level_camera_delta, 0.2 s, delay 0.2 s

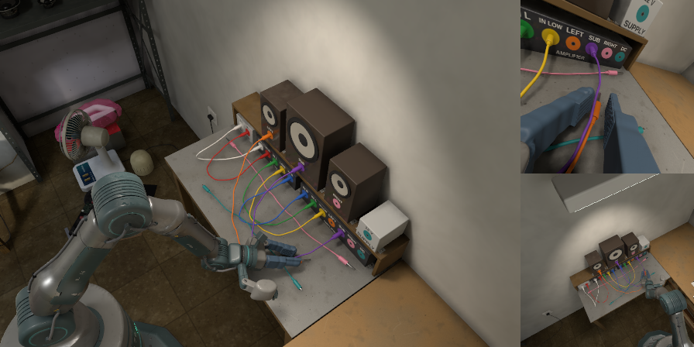R 71 1132 569, 92 37 9, 15 -13 -98, 21. Base. Camera 1167, -2 78 62, 100 3 0

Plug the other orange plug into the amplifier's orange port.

R500519504500501500500
